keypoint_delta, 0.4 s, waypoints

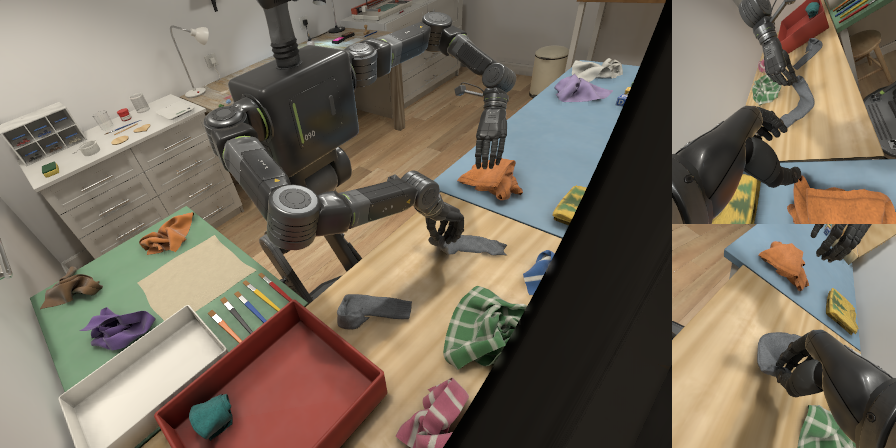R 150 731 763, -10 99 -8, 80 13 59, 0, tips 16 44 121, 22 59 125, 4 57 124, -13 55 122, -28 57 110. L 323 651 985, -3 100 -7, 39 7 92, 60, tips 15 -9 124, 21 -84 125, 4 -84 125, -13 -85 122, -28 -87 109. Base. Camera 1619, -11 64 76, 99 17 0

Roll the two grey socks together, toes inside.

R479535478477490478474496479t500506497i499494498m500499499r500500500l500500500 L500500500t500500500i500500500m500500500r500500500l500500500 B500500500
